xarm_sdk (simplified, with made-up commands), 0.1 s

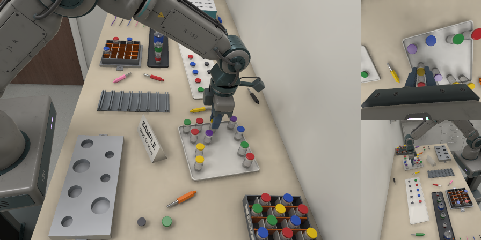R 652 -22 50, 0 1 -100, -17 -99 -1, 20. Camera 403 -495 587, 20 66 -72, 97 -22 7
arm.set_servo_cartesian([652.3, -21.6, 50.1, -179.5, 0.0, -9.8])
arm.set_gripper_position(158)

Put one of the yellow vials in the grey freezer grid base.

arm.set_servo_cartesian([652.4, -21.5, 62.5, -179.5, 0.0, -9.8])
arm.set_gripper_position(134)
